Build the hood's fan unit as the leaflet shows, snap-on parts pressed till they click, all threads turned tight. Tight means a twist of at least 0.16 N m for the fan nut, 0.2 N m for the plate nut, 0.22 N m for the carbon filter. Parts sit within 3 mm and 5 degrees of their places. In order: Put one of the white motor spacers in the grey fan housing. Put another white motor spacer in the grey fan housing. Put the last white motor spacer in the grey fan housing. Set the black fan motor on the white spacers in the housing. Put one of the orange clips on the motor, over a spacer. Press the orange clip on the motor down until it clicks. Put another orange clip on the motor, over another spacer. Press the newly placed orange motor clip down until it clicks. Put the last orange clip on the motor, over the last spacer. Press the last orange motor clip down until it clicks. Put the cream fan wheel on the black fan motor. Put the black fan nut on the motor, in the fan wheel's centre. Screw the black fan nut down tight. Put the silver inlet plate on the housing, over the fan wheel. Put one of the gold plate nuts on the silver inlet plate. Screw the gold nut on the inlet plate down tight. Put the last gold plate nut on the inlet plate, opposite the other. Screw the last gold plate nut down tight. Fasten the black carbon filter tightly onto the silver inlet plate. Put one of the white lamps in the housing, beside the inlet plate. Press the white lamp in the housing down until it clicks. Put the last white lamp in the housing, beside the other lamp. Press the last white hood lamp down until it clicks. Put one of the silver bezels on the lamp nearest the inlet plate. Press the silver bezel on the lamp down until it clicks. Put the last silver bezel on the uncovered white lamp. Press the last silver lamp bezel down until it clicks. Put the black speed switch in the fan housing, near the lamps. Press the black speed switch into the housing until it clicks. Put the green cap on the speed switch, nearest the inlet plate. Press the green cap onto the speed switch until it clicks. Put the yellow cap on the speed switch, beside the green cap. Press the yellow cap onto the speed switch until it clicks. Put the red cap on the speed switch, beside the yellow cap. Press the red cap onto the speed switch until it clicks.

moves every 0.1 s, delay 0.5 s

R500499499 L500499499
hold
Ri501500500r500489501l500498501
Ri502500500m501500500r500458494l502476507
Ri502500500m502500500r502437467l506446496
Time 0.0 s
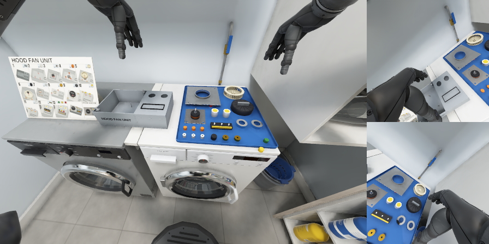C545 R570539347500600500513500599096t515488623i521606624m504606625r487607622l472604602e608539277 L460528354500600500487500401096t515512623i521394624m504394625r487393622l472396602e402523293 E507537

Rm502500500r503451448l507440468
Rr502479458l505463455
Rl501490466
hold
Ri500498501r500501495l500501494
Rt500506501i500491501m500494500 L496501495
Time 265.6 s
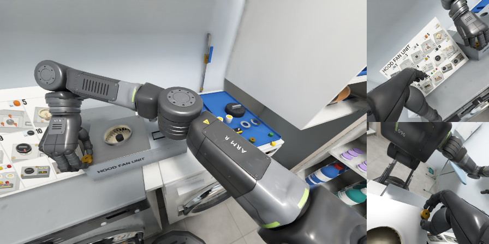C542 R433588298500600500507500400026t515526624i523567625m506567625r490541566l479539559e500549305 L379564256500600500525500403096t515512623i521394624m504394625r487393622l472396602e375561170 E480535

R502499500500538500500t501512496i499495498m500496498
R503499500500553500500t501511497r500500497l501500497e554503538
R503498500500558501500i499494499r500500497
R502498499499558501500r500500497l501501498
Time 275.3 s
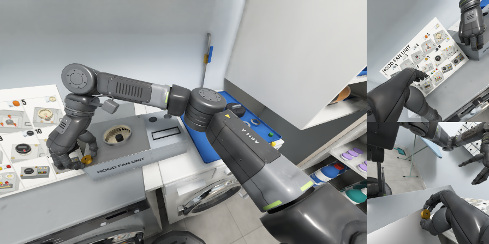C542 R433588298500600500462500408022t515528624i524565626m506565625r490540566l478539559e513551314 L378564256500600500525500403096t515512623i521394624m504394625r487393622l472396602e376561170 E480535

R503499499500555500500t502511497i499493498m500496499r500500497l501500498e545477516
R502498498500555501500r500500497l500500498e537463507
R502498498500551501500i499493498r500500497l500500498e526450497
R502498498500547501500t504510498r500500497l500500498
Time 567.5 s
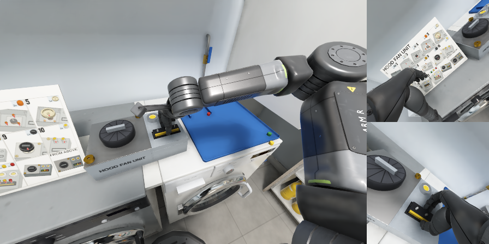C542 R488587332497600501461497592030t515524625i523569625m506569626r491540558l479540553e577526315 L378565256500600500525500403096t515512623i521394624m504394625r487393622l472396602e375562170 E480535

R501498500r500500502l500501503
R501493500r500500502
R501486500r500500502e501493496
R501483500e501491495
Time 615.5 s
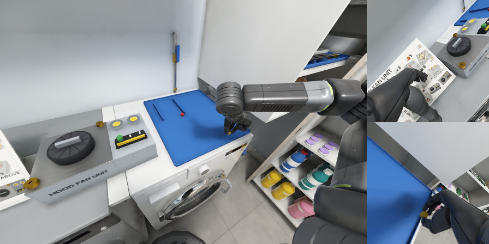C542 R549595338501600501581499559012t515532624i524560625m506557625r490542559l478541553e603533304 L378564256500600500525500403096t515512623i521394624m504394625r487393622l472396602e375562170 E480535

R449489490500478501500
R450489491500479501500e467487507
R449489490500478501500e468486505
R450489490500479501500
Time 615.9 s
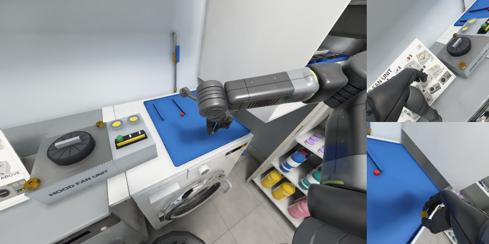C542 R526590334501600500558499581012t514532624i524560625m506557625r490542558l479541552e590526310 L378564256500600500525500403096t515512623i521394624m504394625r487393622l472396602e375562170 E480535

R450488490500479501500
R450489491500479501500
R450489491500478501500
R450489491500478500500e468495501
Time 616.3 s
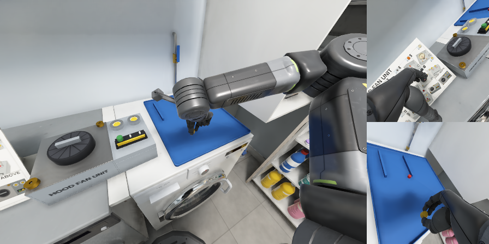C542 R509587331501600500536499593012t514532624i524560625m506557625r490542558l478541552e576521313 L378564256500600500525500403096t515512623i521394624m504394625r487393622l472396602e375562170 E480535

R450489490500479500500e468495500
R450488490500479501500e469496499
R453489490500480501500
R458490492500482501500
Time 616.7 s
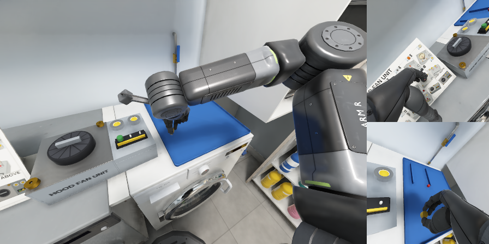C542 R489583327500600500508500600012t514532624i524560625m506557625r490542558l478541552e563519315 L378564256500600500525500403096t515512623i521394624m504394625r487393622l472396602e375562170 E480535

R466494493500486501500
R478500496500490501500
R489505497500494501500
R496508499
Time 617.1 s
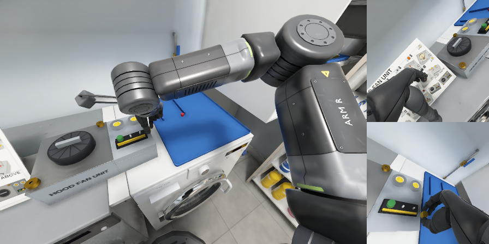C542 R469579323500600500480500598012t514532624i524560625m506557625r490542558l478541552e551517315 L378564256500600500525500403096t515512623i521394624m504394625r487393622l472396602e375562170 E480535

R500507499
R501505500
R501502500
R501501500
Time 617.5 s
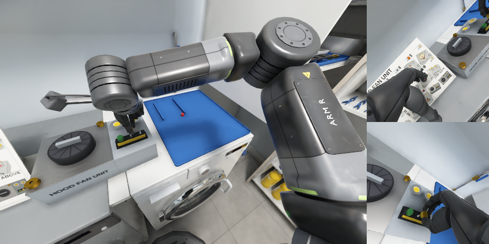C542 R459578321500600500465500594012t514532624i524560625m506557625r490542558l478541552e545519315 L378564256500600500525500403096t515512623i521394624m504394625r487393622l472396602e375562170 E480535

hold
hold
hold
hold
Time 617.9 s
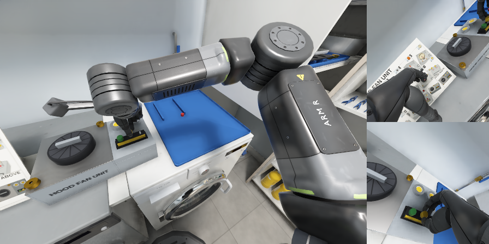C542 R458581321500600500465500594012t514532624i524560625m506557625r490542558l478541552e545520316 L378564256500600500525500403096t515512623i521394624m504394625r487393622l472396602e375562170 E480535

hold
hold
R502499500
hold
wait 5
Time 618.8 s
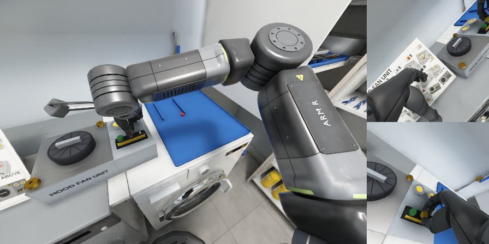C542 R459581321500600500465500594012t514532624i524560625m506557625r490542558l478541552e545520316 L378564256500600500525500403096t515512623i521394624m504394625r487393622l472396602e375562170 E480535

hold
hold
R502500499
R502502499
R502504500
R501505500
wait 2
R502500500
hold
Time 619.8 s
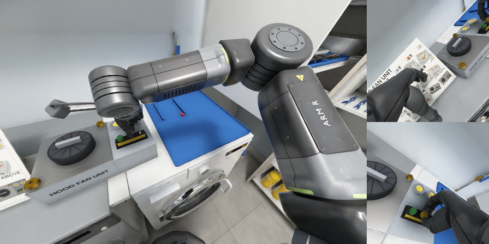C542 R459582321500600500465500594012t514532624i524560625m506557625r490542558l478541552e545521316 L378564256500600500525500403096t515512623i521394624m504394625r487393622l472396602e375562170 E480535

hold
hold
R501500500t501509498i499494499m500497499
R501501500
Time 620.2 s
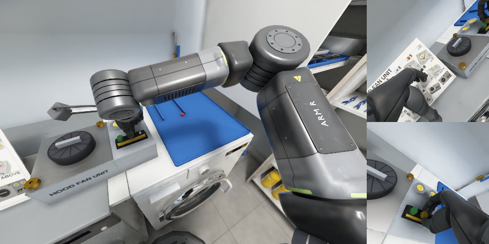C542 R459583321500600500465500594012t514532624i524560625m506557625r490542558l478541552e545521316 L378564256500600500525500403096t515512623i521394624m504394625r487393622l472396602e375562170 E480535

Rt500503499i500498499m500499499
Rt500499500i500500499m500501500
Rt500498500i500502500m500502500
Rt500498500i500502500m500502500
Rt500498500i500503500m500503500
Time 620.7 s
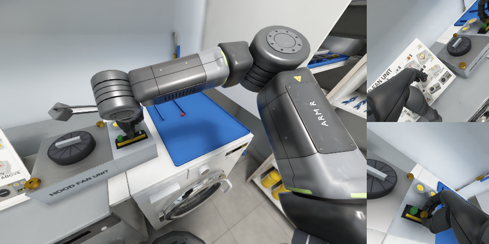C542 R459583321500600500465500594011t514533624i524560626m506557625r490542558l478541552e545521316 L378564256500600500525500403096t515512623i521394624m504394625r487393622l472396602e375562170 E480535

Rt500498500m500503500
Rt501499500i500502500m500505500r500498503l500499503
R501498499r500497504l500499504
R500495499m500503501r500499506l500499502e498493496
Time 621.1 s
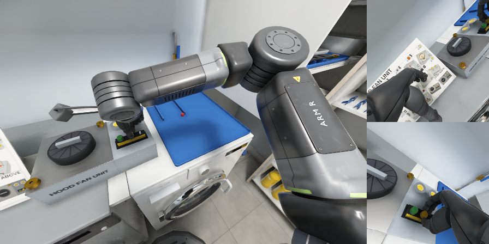C542 R459583321500600500465500594016t514530624i524562626m506559625r490542558l478541552e545521316 L378564256500600500525500403096t515512623i521394624m504394625r487393622l472396602e375562170 E480535

R499491499t500503500i499496500m500498501r500500506l501499505e496494496
R499490500t500505500i499494500m500496500e498495497
R499492500t500505500i500494500m500495500
R501495501t500504500i500494500m500495500l500500501
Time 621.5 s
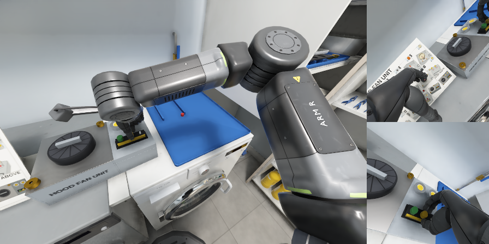C542 R459583321500600500465500594021t515529624i524565626m506564625r490540560l478540555e544521316 L378564256500600500525500403096t515512623i521394624m504394625r487393622l472396602e375562170 E480535

Rt500504500i500494500m500495500
Rt500504500i500494500m500495500
Rt500504500i500494500m500495500
Rt500504500m500495500
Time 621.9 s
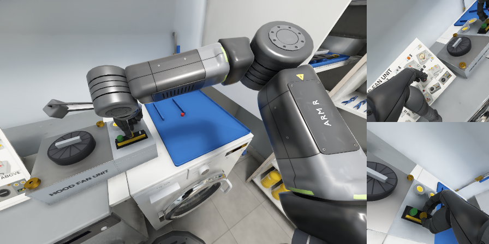C542 R458580321500600500465500594013t515533624i524559626m506561625r490540566l479539559e544519315 L378564256500600500525500403096t515512623i521394624m504394625r487393622l472396602e375562170 E480535

Rt500504500m500496500
R501501500t500504500
R501502500t500504499i499498499m500497499
R501505500t501510497i498495498m500495498r500500498l500500498
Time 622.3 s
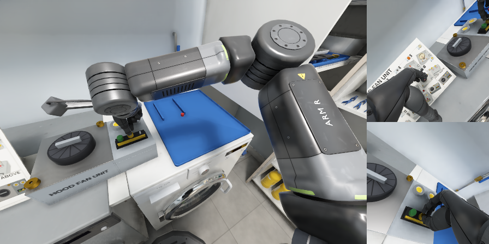C542 R458580321500600500465500594000t515538624i524552626m506554626r490540566l479539560e544519315 L378564256500600500525500403096t515512623i521394624m504394625r487393622l472396602e375562170 E480535

R501507499t501512496i498491497m499494497r500500497
R501510500i499495498l501500497
R501512501t501509497i499494498m500497498r500500497
R501513502t501507497i499495498m500498499l500501498
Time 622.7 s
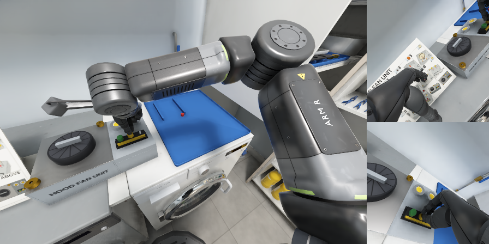C542 R458580321500600500465500594000t515541625i524550626m506551626r490540566l479539560e544520315 L378564256500600500525500403096t515512623i521394624m504394625r487393622l472396602e375562170 E480535

R501514502r499501498
R501514502
hold
R502508502
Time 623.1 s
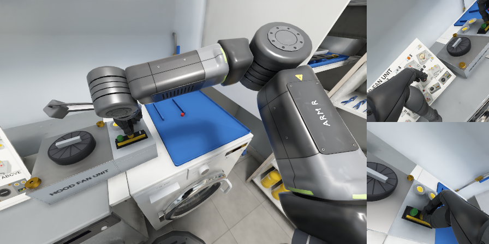C542 R458581322499600501465499594000t514541625i524549625m506548624r491540563l479539557e544520316 L378564256500600500525500403096t515512623i521394624m504394625r487393622l472396602e375562171 E480535

R502503502i499499500m500499500
R502498501t502503499i500503501m500503501r500500501l500500501
R502495499t501496500i501511502m501511502r500500502l501499502
R502495499t501490500i500515500m501516501r500501503l500499504
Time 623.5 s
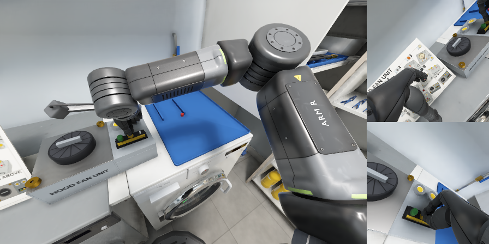C542 R457582322499600500465499594000t514540624i524546624m506548624r490541561l479540555e543521317 L378564256500600500525500403096t515512623i521394624m504394625r487393622l472396602e375562171 E480535

R501496499t500489501i501514500r500500502
Ri499509500m500507500r500500502l500500502
Rt500497500
Rr500500501
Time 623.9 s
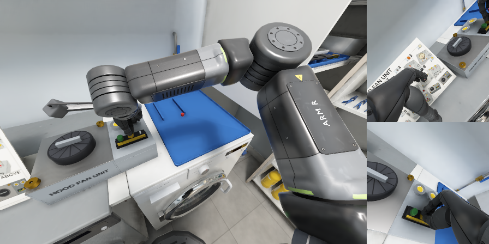C542 R458581321500600500465500594000t515540624i524550625m506552625r490541562l479540556e544520316 L378564256500600500525500403096t515512623i521394624m504394625r487393622l472396602e375562170 E480535

R501500500i500501500
R501503500
R501507500
R501509500
